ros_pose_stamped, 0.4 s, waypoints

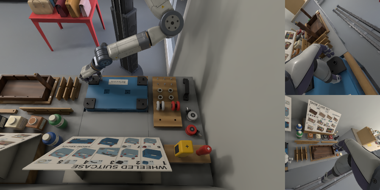R 446 68 466, 0 0 -100, 100 0 0, 96, tips 15 -12 123, 21 106 124, 4 106 125, -13 107 122, -28 104 102. L 416 246 42, 1 2 -100, -61 79 1, 70, tips 15 -4 125, 24 -89 125, 6 -89 125, -10 -40 65, -21 -39 59. Base. Camera 618 762 723, -38 -30 -87, -63 78 1
right_pose: {position: {x: 0.4460, y: 0.0678, z: 0.4656}, orientation: {x: -0.707, y: -0.707, z: 0.000, w: 0.000}}
right_gripper: {position: 0.0960}
right_thumb: {thumb_x: 0.0149, thumb_y: -0.0120, thumb_z: 0.1231}
right_index: {index_x: 0.0211, index_y: 0.1056, index_z: 0.1242}
right_middle: {middle_x: 0.0039, middle_y: 0.1063, middle_z: 0.1253}
right_ring: {ring_x: -0.0126, ring_y: 0.1067, ring_z: 0.1216}
right_little: {little_x: -0.0282, little_y: 0.1043, little_z: 0.1022}
left_pose: {position: {x: 0.4156, y: 0.2464, z: 0.0425}, orientation: {x: -0.322, y: 0.947, z: 0.006, w: 0.008}}
left_gripper: {position: 0.0703}
left_thumb: {thumb_x: 0.0150, thumb_y: -0.0039, thumb_z: 0.1247}
left_index: {index_x: 0.0237, index_y: -0.0892, index_z: 0.1254}
left_middle: {middle_x: 0.0061, middle_y: -0.0892, middle_z: 0.1253}
left_ring: {ring_x: -0.0097, ring_y: -0.0405, ring_z: 0.0654}
left_little: {little_x: -0.0212, little_y: -0.0393, little_z: 0.0586}
base: {forward: 0.0000, left: 0.0000, turn_left: 0.000}

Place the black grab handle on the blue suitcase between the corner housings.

left_pose: {position: {x: 0.4016, y: 0.2666, z: 0.0637}, orientation: {x: -0.407, y: 0.914, z: 0.007, w: 0.008}}
left_gripper: {position: 0.0467}
left_thumb: {thumb_x: 0.0150, thumb_y: -0.0161, thumb_z: 0.1247}
left_index: {index_x: 0.0236, index_y: -0.0768, index_z: 0.1254}
left_middle: {middle_x: 0.0061, middle_y: -0.0777, middle_z: 0.1254}
left_ring: {ring_x: -0.0098, ring_y: -0.0406, ring_z: 0.0654}
left_little: {little_x: -0.0209, little_y: -0.0388, little_z: 0.0601}
base: {forward: 0.0001, left: -0.0002, turn_left: 0.000}
